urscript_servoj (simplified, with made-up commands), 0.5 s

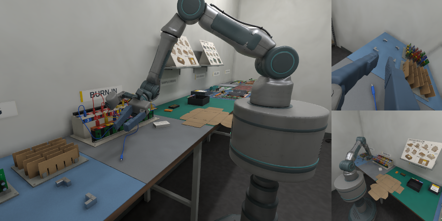R joints -28 53 105 98 63 13, 457 477 951, -16 91 -38, 96 24 17, 22. Torso joints 244. Base. Camera -37 881 1177, 55 -79 -27, -82 -58 0
servoj([-0.4930, 0.9315, 1.8246, 1.7126, 1.0917, 0.2280])
rq_move(193)
set_torso([0.244])
set_base([0.000, 0.000, 0.0000])

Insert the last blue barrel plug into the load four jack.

servoj([-0.4768, 0.9810, 1.7915, 1.7018, 1.0986, 0.2318])
rq_move(168)
set_base([0.000, 0.000, 0.0002])
